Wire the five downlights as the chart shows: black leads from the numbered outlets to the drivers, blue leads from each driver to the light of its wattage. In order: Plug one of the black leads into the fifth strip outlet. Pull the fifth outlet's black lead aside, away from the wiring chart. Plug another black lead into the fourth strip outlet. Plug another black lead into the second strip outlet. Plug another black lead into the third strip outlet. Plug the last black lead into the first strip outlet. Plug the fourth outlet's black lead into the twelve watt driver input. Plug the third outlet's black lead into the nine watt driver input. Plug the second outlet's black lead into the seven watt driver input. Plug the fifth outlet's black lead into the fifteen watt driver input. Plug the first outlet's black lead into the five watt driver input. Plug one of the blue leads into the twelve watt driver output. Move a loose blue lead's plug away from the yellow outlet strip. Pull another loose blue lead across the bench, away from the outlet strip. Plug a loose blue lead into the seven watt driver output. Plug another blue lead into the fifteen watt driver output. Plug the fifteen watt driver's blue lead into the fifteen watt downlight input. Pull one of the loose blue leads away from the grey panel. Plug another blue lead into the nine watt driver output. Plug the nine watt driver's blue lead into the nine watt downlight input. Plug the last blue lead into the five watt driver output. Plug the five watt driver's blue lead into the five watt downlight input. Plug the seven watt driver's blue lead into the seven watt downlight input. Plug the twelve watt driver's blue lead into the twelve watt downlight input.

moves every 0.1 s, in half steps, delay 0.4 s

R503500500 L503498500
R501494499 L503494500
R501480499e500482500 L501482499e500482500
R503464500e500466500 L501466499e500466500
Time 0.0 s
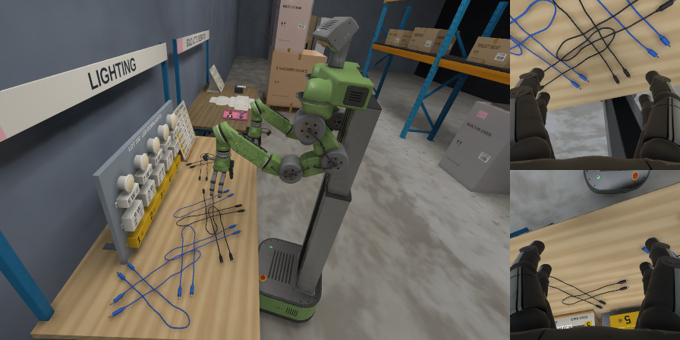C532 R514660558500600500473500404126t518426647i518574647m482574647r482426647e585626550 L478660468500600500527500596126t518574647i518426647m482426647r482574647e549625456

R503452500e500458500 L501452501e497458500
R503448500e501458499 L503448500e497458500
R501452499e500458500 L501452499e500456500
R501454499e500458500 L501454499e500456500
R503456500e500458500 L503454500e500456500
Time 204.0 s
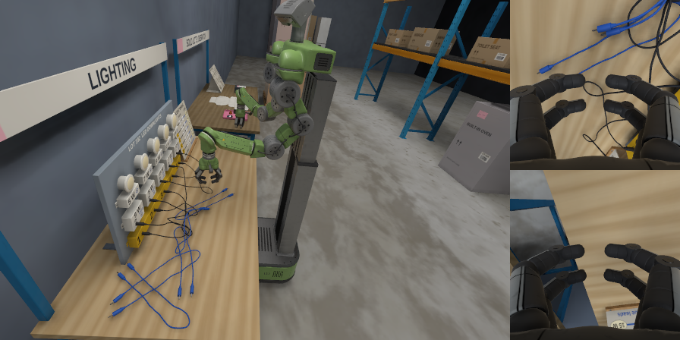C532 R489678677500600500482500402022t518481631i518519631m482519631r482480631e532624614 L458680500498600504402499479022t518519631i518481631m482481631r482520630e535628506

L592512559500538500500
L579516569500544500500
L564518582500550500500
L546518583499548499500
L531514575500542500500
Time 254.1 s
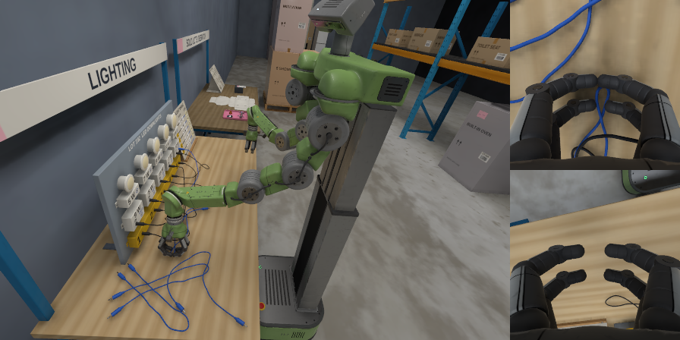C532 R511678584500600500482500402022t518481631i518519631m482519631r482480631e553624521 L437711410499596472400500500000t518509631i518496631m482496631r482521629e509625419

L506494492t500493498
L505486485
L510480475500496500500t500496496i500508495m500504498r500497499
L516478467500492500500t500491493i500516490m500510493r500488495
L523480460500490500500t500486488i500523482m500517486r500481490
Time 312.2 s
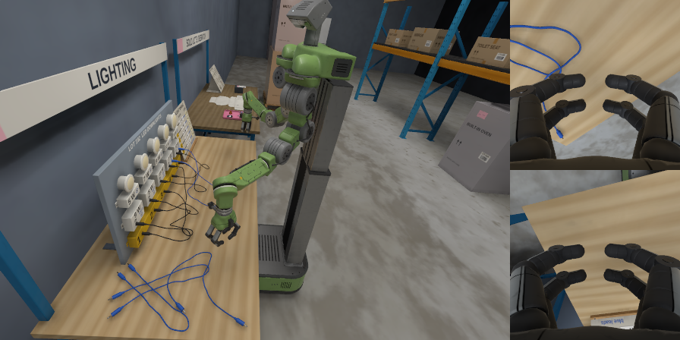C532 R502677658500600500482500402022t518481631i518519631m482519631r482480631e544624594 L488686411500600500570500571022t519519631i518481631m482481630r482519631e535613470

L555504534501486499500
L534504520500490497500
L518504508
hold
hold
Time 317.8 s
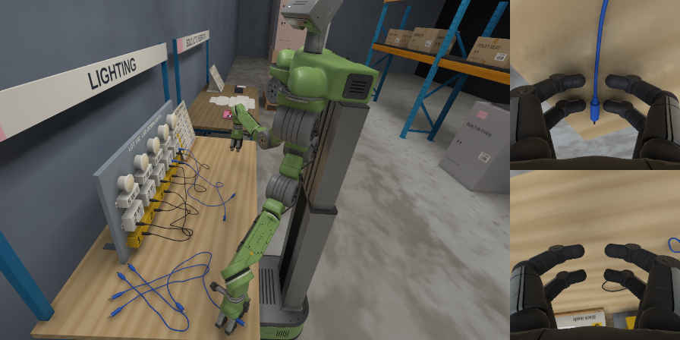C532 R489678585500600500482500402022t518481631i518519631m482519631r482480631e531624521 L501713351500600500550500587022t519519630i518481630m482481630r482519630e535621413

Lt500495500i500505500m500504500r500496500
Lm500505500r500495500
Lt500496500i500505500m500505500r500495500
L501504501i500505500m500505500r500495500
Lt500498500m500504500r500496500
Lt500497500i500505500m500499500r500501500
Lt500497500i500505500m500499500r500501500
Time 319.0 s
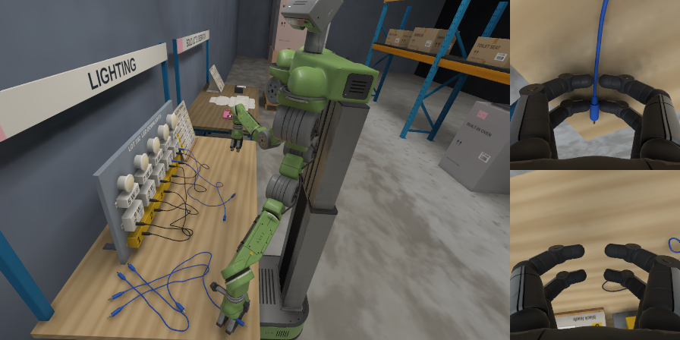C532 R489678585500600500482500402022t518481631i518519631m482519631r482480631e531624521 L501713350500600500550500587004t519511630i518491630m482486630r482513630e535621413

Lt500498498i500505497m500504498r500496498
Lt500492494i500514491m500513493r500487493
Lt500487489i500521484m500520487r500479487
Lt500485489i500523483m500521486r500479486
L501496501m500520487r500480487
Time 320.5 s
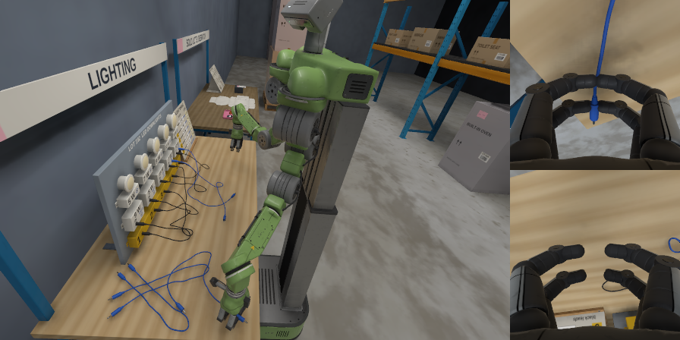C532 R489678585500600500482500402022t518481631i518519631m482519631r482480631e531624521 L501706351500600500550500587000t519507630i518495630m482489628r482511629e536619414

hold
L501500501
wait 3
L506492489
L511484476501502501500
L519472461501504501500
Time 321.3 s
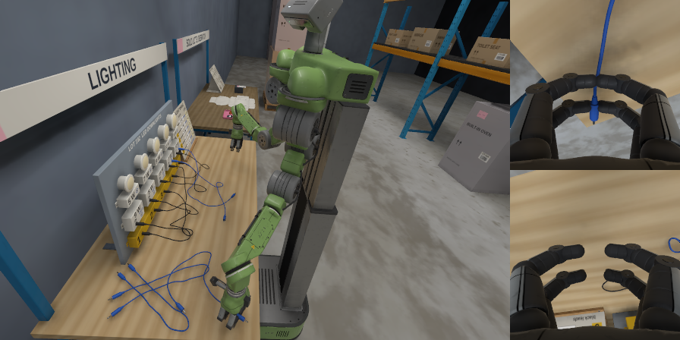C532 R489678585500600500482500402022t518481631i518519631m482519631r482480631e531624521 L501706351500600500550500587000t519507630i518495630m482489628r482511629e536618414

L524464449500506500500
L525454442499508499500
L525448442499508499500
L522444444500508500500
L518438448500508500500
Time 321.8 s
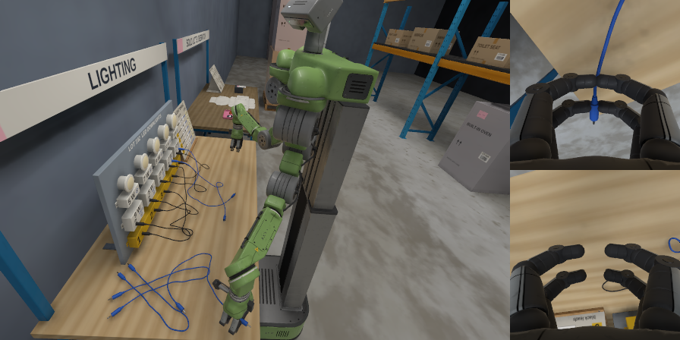C532 R489678585500600500482500402022t518481631i518519631m482519631r482480631e531624521 L504701344499600501551500586000t519507630i518495630m482489628r482511629e535618412

L518434454499508499500
L513430458499508499500
L509428462500506500500
L509424465500508500500
L509424468501508499500
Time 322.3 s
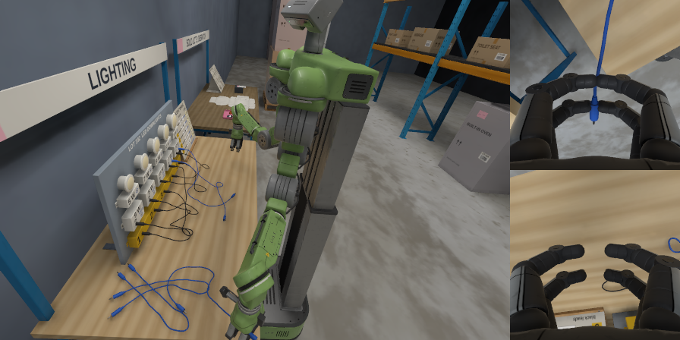C532 R489677585500600500482500402022t518481631i518519631m482519631r482480631e531624521 L510684328499600500559501581000t519507630i518495630m482489628r482511629e532613402

L506426471501508499500
L504436475500506500500
L505448479500506500500
L505462485
L502476490
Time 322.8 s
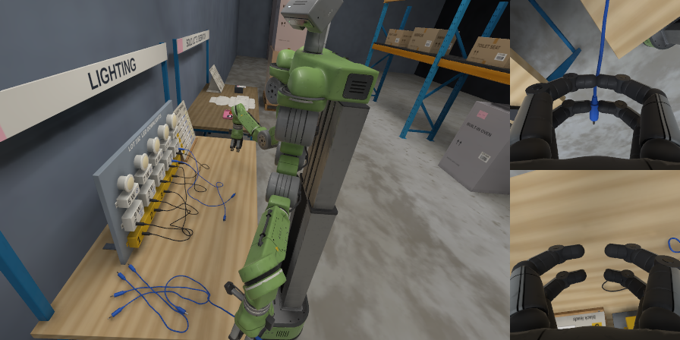C532 R489677585500600500482500402022t518481631i518519631m482519631r482480631e531624521 L512664319500600500564500576000t519507630i518495630m482489628r482511629e531606393

L502488496
L501496499500502500500
hold
hold
L507490493
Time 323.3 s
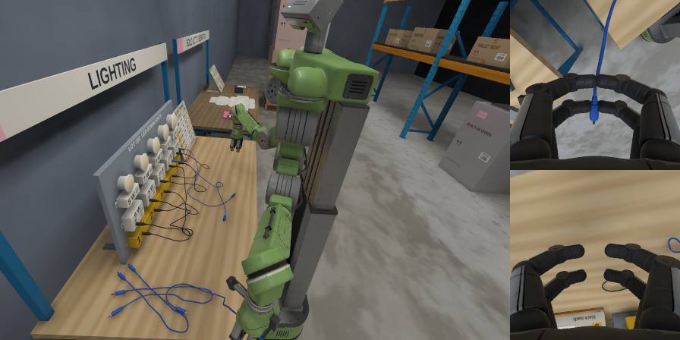C532 R489677585500600500482500402022t518481631i518519631m482519631r482480631e531624521 L513655315500600500567500575000t519507630i518495630m482489628r482511629e530604389

L514478482500504500500
L521464470500508500500
L527456462500508500500
L533448456500508500500
L533446453500510500500i500521484
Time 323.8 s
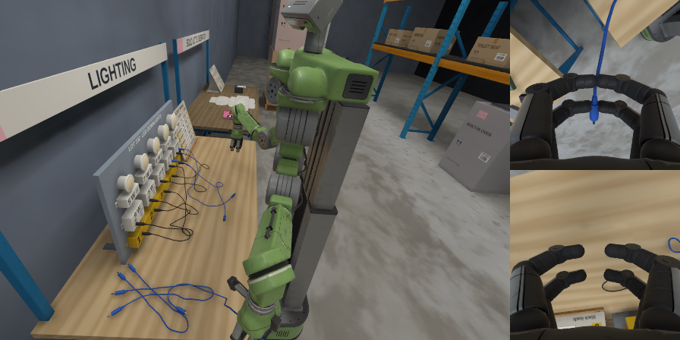C532 R489678585500600500482500402022t518481631i518519631m482519631r482480631e531624521 L514653314500600500567500574000t519507630i518495630m482489628r482511629e530604388

L535444452500512500500
L535446455499512499500
L529452460499508499500
L523460468499506501500
L517472480499506501500
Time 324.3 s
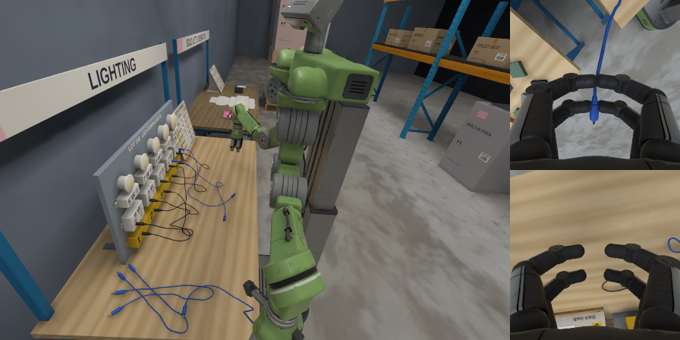C532 R489677585500600500482500402022t518481631i518519631m482519631r482480631e531624521 L522641302500600501574500567000t519507630i518495630m482489628r482511629e531596377

L513482488
hold
Le499520490
L500498503
hold
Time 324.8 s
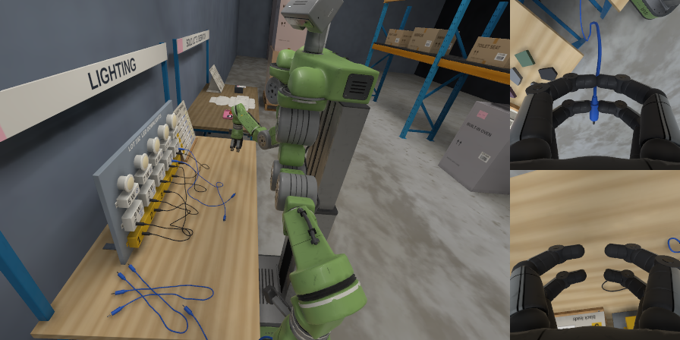C532 R489677585500600500482500402022t518481631i518519631m482519631r482480631e531624521 L528631293499600501578500562000t519507630i518495630m482489628r482511629e533588367

L501498501
hold
hold
hold
Lm500520488
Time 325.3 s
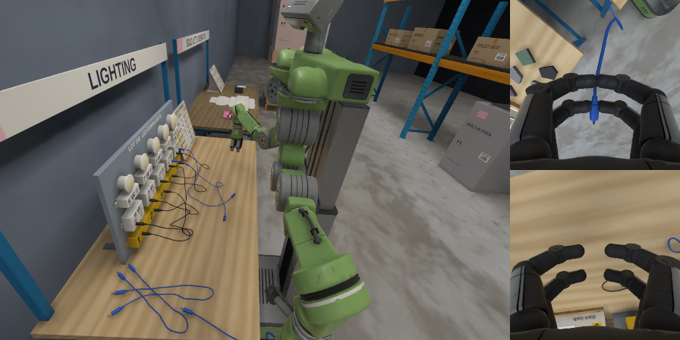C532 R489677585500600500482500402022t518481631i518519631m482519631r482480631e531624521 L528630292500600500579500562000t519507630i518495630m482489628r482511629e533588366

hold
hold
hold
hold
hold
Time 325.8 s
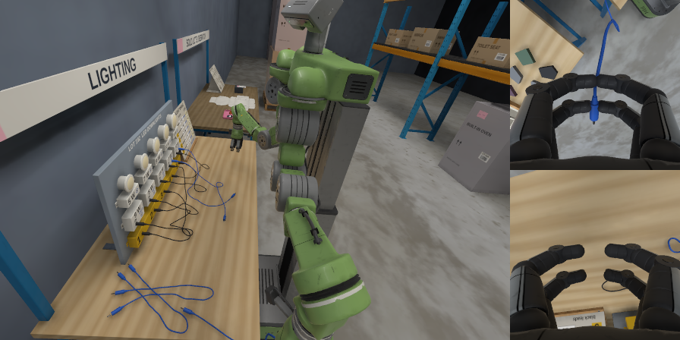C532 R489677585500600500482500402022t518481631i518519631m482519631r482480631e531624521 L528630292500600500578500562000t519507630i518495630m482489628r482511629e533588366

hold
hold
hold
hold
hold
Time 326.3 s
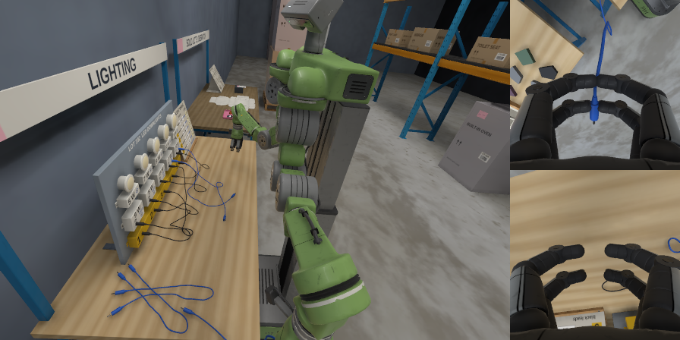C532 R489677585500600500482500402022t518481631i518519631m482519631r482480631e531624521 L528630292500600500578500562000t519507630i518495630m482489629r482511629e533588366

hold
hold
hold
B500498500
B498492500
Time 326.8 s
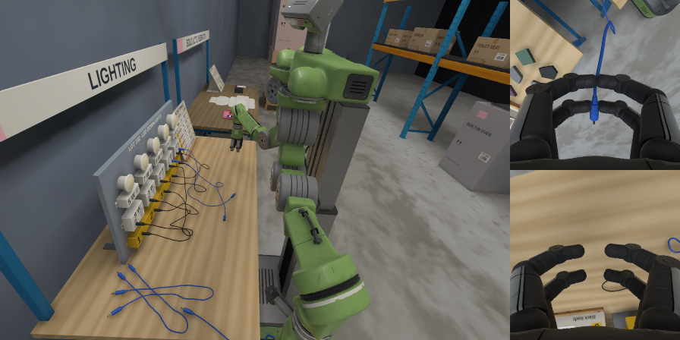C532 R489677585500600500482500402022t518481631i518519631m482519631r482480631e531624521 L528630292500600500578500562000t519507630i518495630m482489629r482511629e533588366

L501496504 B496481500
B494470500
B492461500
B491453500
B490445500
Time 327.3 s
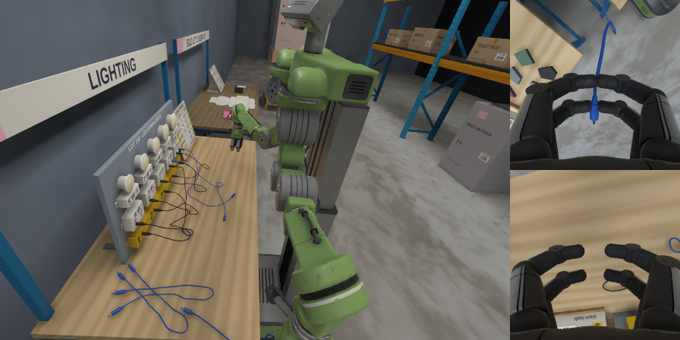C532 R489677586500600500482500402022t518481631i518519631m482519631r482480631e531624523 L529630294500600501578500562000t519507630i518495630m482489629r482511629e534588368

B488440500
B487438500
B488438500
B488439500
B489442500
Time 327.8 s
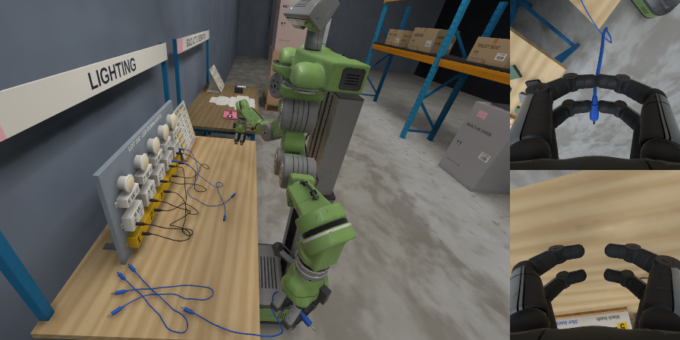C532 R494678613500600500482500402022t518481631i518519631m482519631r482480631e535624546 L534629320500600500578500562000t519507630i518495630m482489629r482511629e538588391

B490447500
B491453500
B492462500
B494472500
B496483500
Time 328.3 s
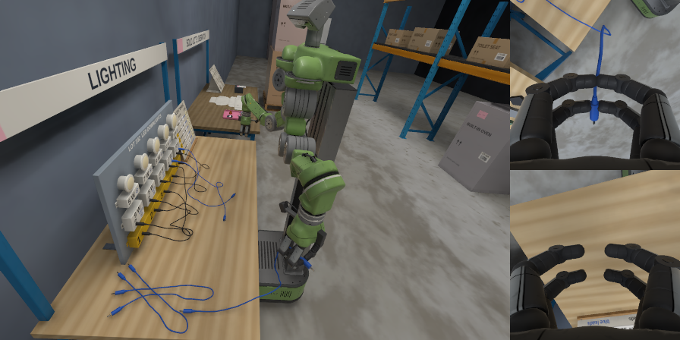C532 R501678646500600500482500402022t518481631i518519631m482519631r482480631e542624579 L541629353499600500578500562000t519507630i518495630m482489629r482511629e545588424

B499493500
hold
hold
hold
hold
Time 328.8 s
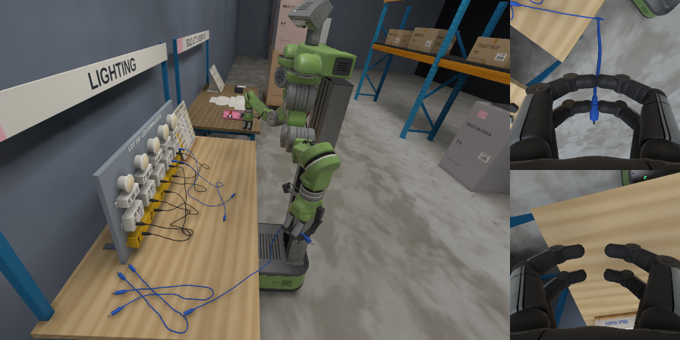C532 R504678663500600499482499402022t518481631i518519631m482519631r482480631e546624598 L544629370499600500578501562000t519507630i518495630m482489629r482511629e549588442

hold
hold
hold
hold
hold
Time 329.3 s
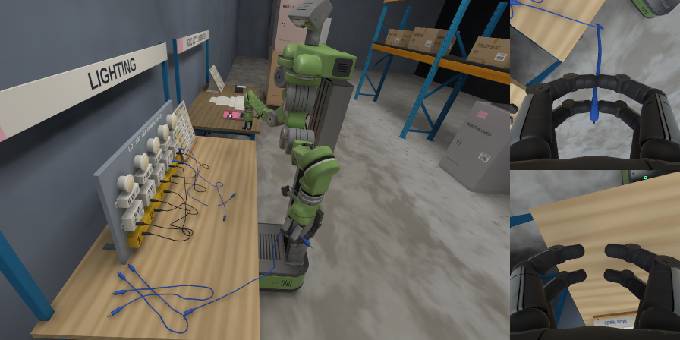C532 R504677661500600500482500402022t518481631i518519631m482519631r482480631e546624598 L543630369500600500578500562000t519507630i518495630m482489629r482511629e548588443

hold
hold
hold
L515498502500494500500
L531498499500486500500
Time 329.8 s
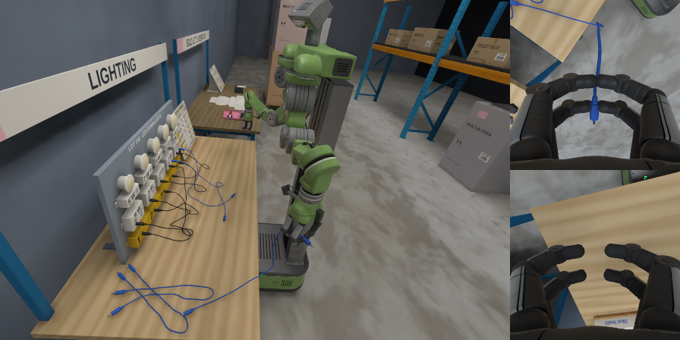C532 R504677661500600500482500402022t518481631i518519631m482519631r482480631e546624598 L543630369500600500578500562000t519507630i518495630m482489629r482511629e548588443

L550498492500478500500
L567498487500472500500
L577498487499468501500
L580500489499468499500
L581498488499466499500
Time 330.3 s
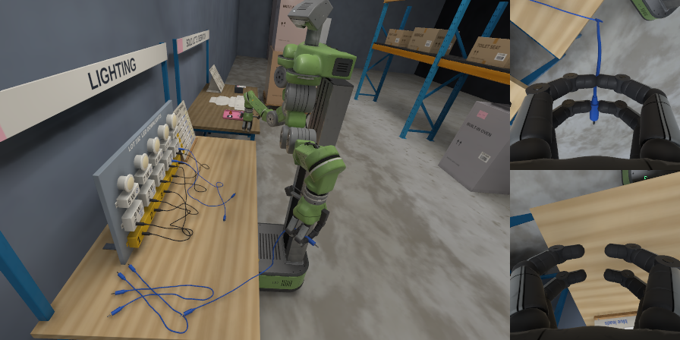C532 R504677661500600500482500402022t518481631i518519631m482519631r482480631e546624598 L548630368500600500574500567000t519507630i518495630m482489629r482511629e550588443

L578498488499466499500
L567498490499472499500
L554498491499478499500r500480487
L538498495499484499500
L524498500500490500500
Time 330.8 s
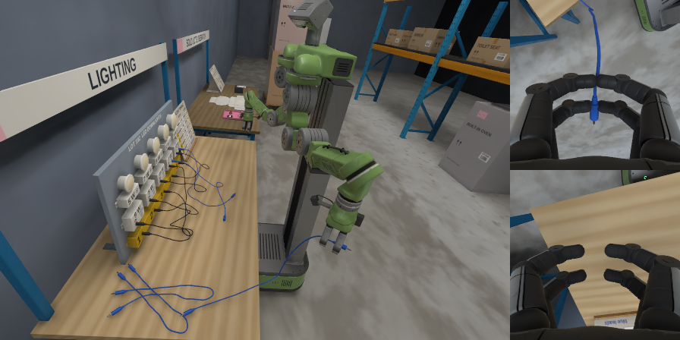C532 R504677661500600500482500402022t518481631i518519631m482519631r482480631e546624598 L569630364499600500550500587000t519507630i518495630m482489629r482511629e558585439

L511498501
L503498503499498499500
hold
L499498501
hold
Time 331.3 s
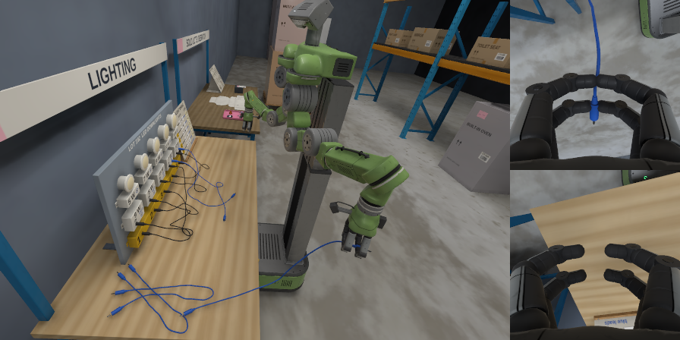C532 R504677661500600500482500402022t518481631i518519631m482519631r482480631e546624598 L581630362500600500535500594000t519507630i518495630m482489629r482511629e564583436

hold
L510498499499500496500
L521498497495498488500
L536498495492496480500
L544500492490496474500
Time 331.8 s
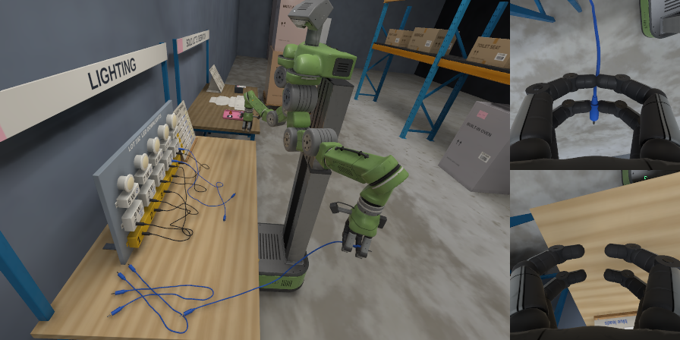C532 R504677661500600500482500402022t518481631i518519631m482519631r482480631e546624598 L581630362500600500534500594000t519507630i518495630m482489629r482511629e564584436

L550500490490496471500
L553500490490494468500
L556498490489494467500
L557498488489496467500
L557500488489496467500
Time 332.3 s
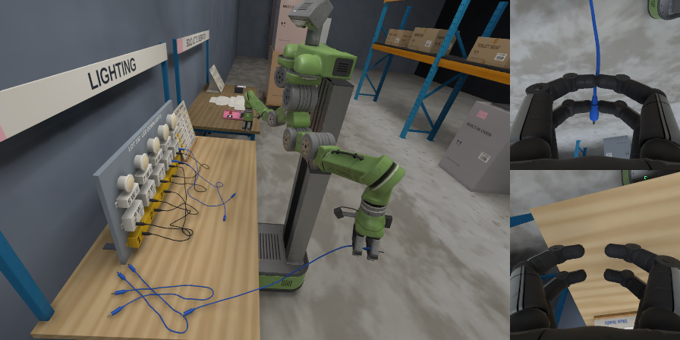C532 R504677661500600500482500402022t518481631i518519631m482519631r482480631e546624598 L591630360519598494531500595000t519507630i518495630m482489629r482511629e563589436

L554498488489496467500
L549498491493496471500
L539498492494496476500
L527498494495498483500
L517500498498498489500
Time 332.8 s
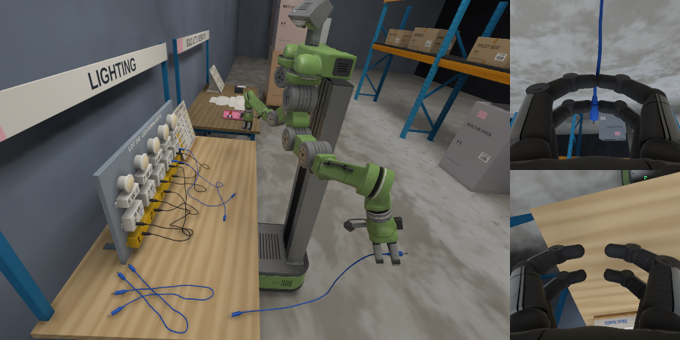C532 R504677661500600500482500402022t518481631i518519631m482519631r482480631e546624598 L606630356545589487527500596000t519507630i518495630m482489629r482511629e563596436

L510498502497498494500
L501498501497500497500
L500498503
hold
hold
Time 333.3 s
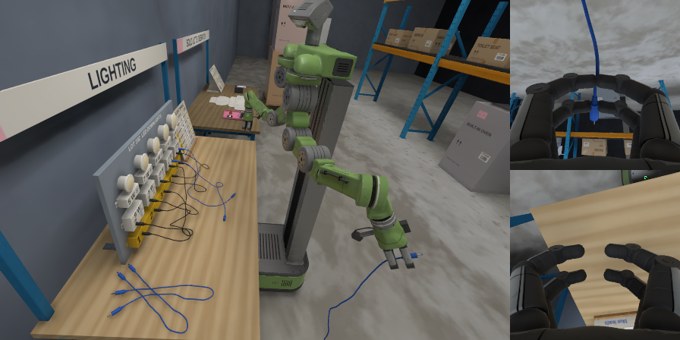C532 R504677661500600500482500402022t518481631i518519631m482519631r482480631e546624598 L614630354559580486524499597000t519507630i518495630m482489629r482511629e563600436

hold
hold
L499498501
hold
hold
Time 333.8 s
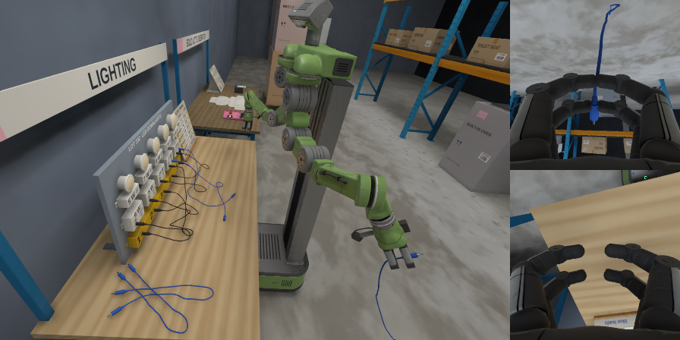C532 R504677661500600500482500402022t518481631i518519631m482519631r482480631e546624598 L614630354560579485524500597000t519507630i518495630m482489629r482511629e562601436

hold
hold
hold
hold
hold
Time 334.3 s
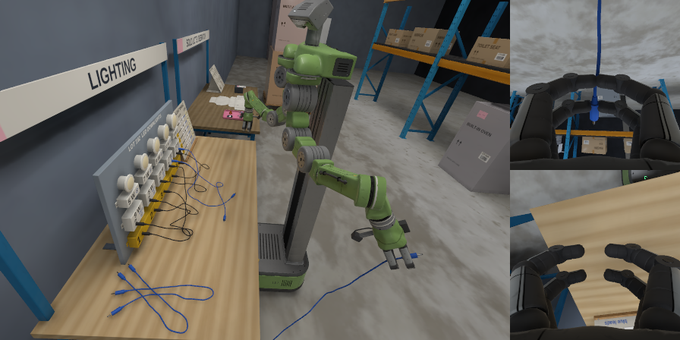C532 R504677661500600500482500402022t518481631i518519631m482519631r482480631e546624598 L614630354559579485524500597000t519507630i518495630m482489629r482511629e562601436

hold
hold
hold
hold
hold
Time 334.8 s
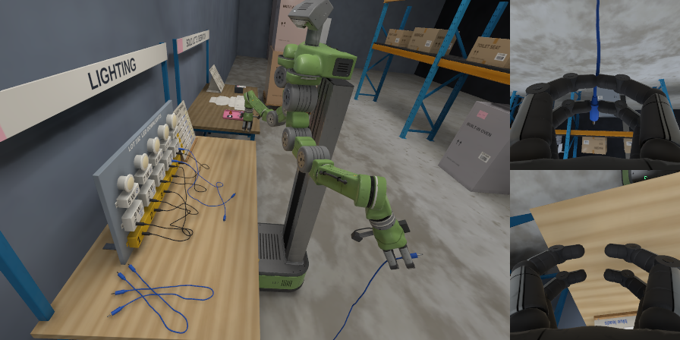C532 R504677661500600500482500402022t518481631i518519631m482519631r482480631e546624598 L614630354559579485524500597000t519507630i518495630m482489629r482511629e562601436

hold
hold
hold
hold
hold
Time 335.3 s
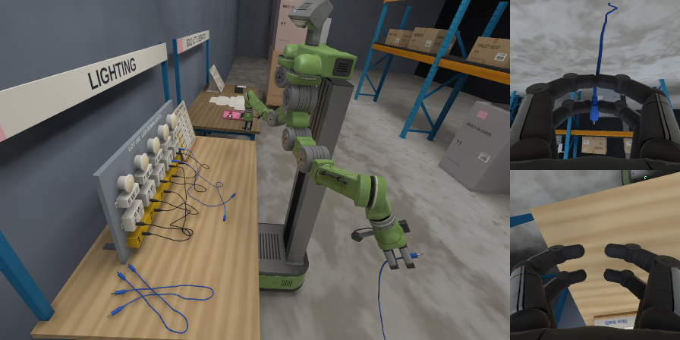C532 R504677661500600500482500402022t518481631i518519631m482519631r482480631e546624598 L614630354559579485524500597000t519507630i518495630m482489629r482511629e562601436

hold
hold
hold
hold
hold
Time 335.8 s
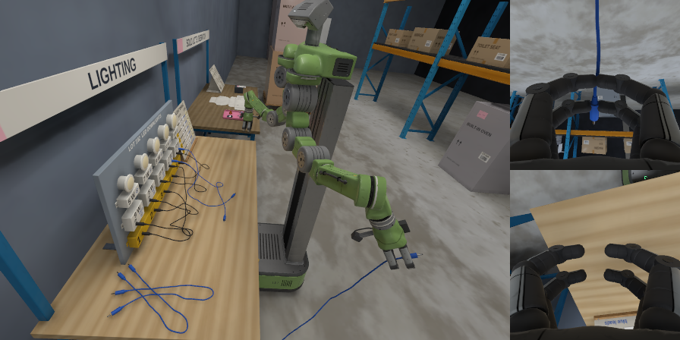C532 R504677661500600500482500402022t518481631i518519631m482519631r482480631e546624598 L614630354559579485524500597000t519507630i518495630m482489629r482511629e562601436

hold
hold
hold
hold
hold
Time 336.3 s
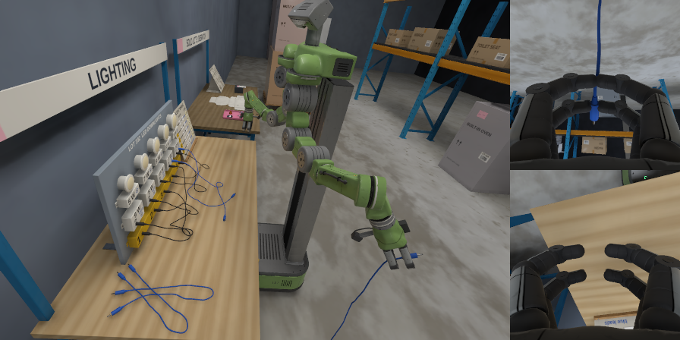C532 R504677661500600500482500402022t518481631i518519631m482519631r482480631e546624598 L614630354559579485524500597000t519507630i518495630m482489629r482511629e562601436

Li500521484
hold
hold
hold
hold
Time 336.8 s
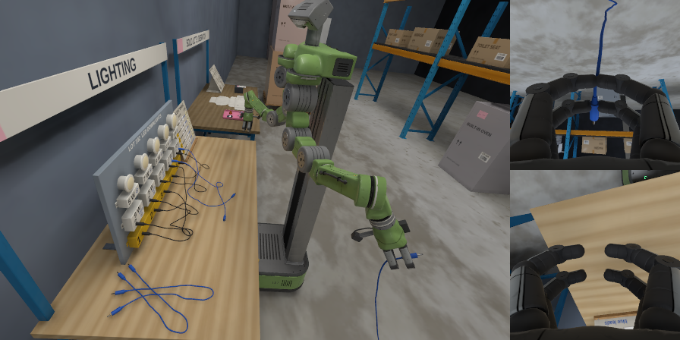C532 R504677661500600500482500402022t518481631i518519631m482519631r482480631e546624598 L614630354559579485524500597000t519507630i518495630m482489629r482511629e562601436

hold
hold
hold
hold
hold
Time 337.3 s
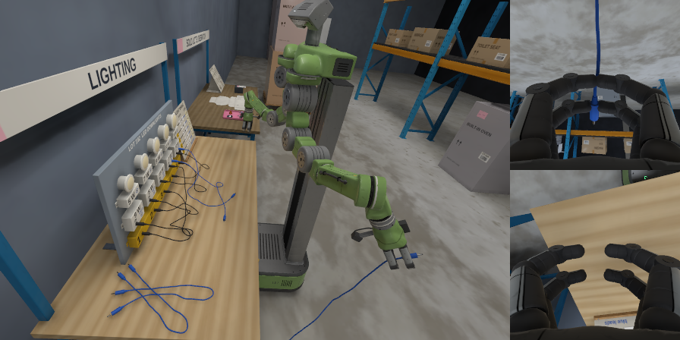C532 R504677661500600500482500402022t518481631i518519631m482519631r482480631e546624598 L614630354559579485524500597000t519507630i518495630m482489629r482511629e562601436

hold
hold
hold
hold
hold
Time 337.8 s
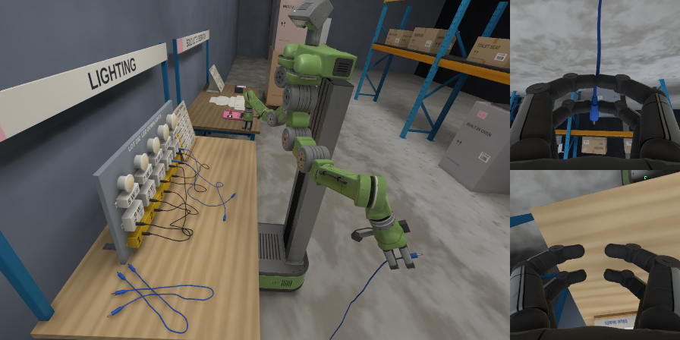C532 R504677661500600500482500402022t518481631i518519631m482519631r482480631e546624598 L614630354559579485524500597000t519507630i518495630m482489629r482511629e562601436

hold
hold
hold
hold
hold
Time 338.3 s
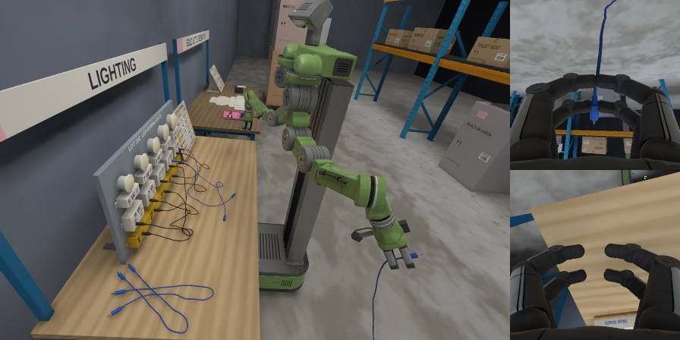C532 R504677661500600500482500402022t518481631i518519631m482519631r482480631e546624598 L614630354559579485524500597000t519507630i518495630m482489629r482511629e562601436

hold
hold
hold
hold
hold
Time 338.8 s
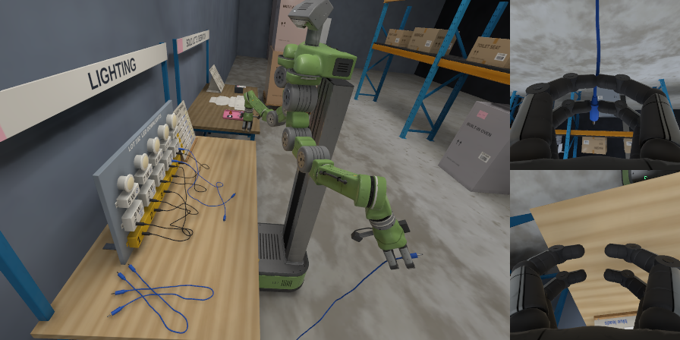C532 R504677661500600500482500402022t518481631i518519631m482519631r482480631e546624598 L614630354559579485524500597000t519507630i518495630m482489629r482511629e562601436

hold
hold
hold
hold
hold
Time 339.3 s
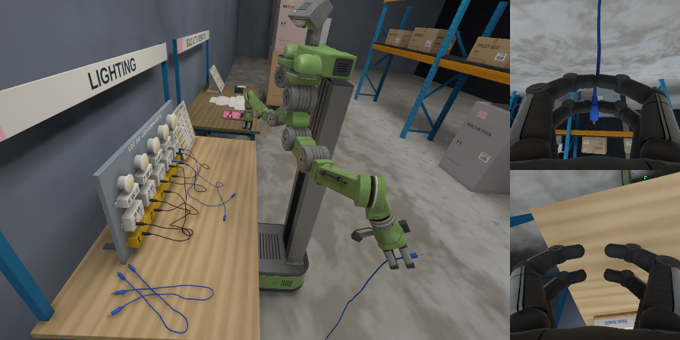C532 R504677661500600500482500402022t518481631i518519631m482519631r482480631e546624598 L614630354559579485524500597000t519507630i518495630m482489629r482511629e562601436

hold
hold
hold
hold
hold
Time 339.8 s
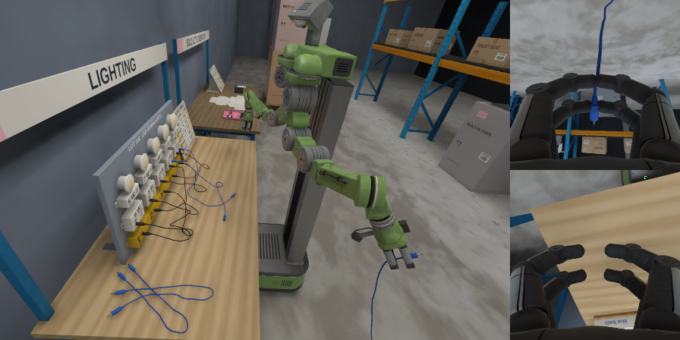C532 R504677661500600500482500402022t518481631i518519631m482519631r482480631e546624598 L614630354559579485524500597000t519507630i518495630m482489629r482511629e562601436

hold
hold
hold
hold
hold
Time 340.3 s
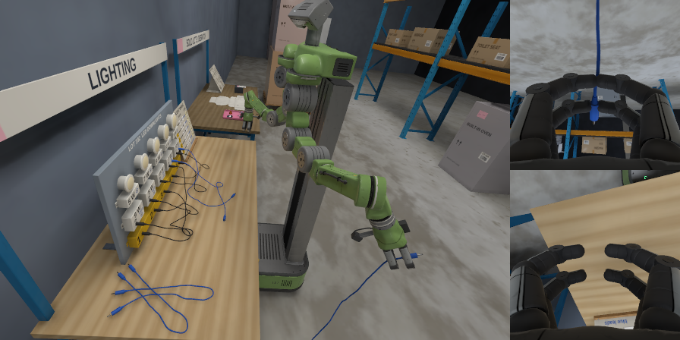C532 R504677661500600500482500402022t518481631i518519631m482519631r482480631e546624598 L614630354559579485524500597000t519507630i518495630m482489629r482511629e562601436

hold
hold
hold
hold
hold
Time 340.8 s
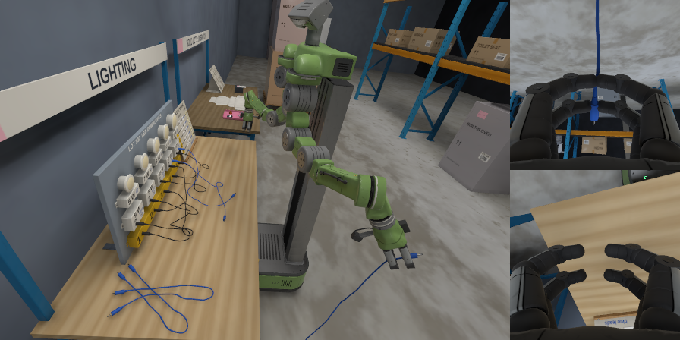C532 R504677661500600500482500402022t518481631i518519631m482519631r482480631e546624598 L614630354559579485524500597000t519507630i518495630m482489629r482511629e562601436

hold
hold
hold
hold
hold
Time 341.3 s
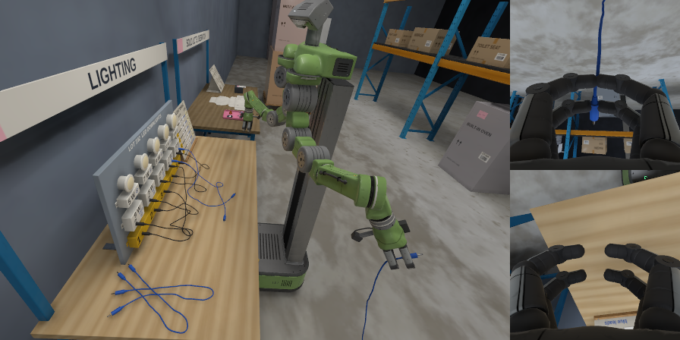C532 R504677661500600500482500402022t518481631i518519631m482519631r482480631e546624598 L614630354559579485524500597000t519507630i518495630m482489629r482511629e562601436

hold
hold
hold
hold
hold
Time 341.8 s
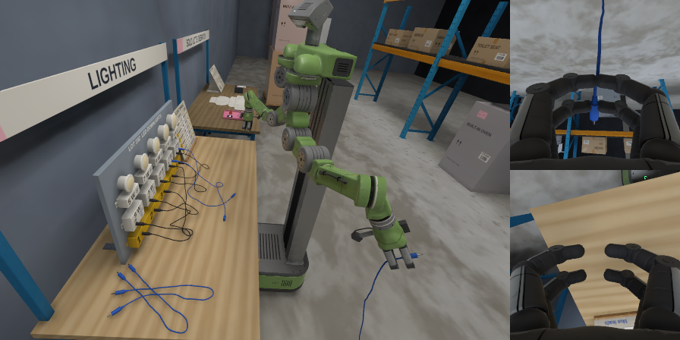C532 R504677661500600500482500402022t518481631i518519631m482519631r482480631e546624598 L614630354559579485524500597000t519507630i518495630m482489629r482511629e562601436

hold
hold
hold
hold
hold
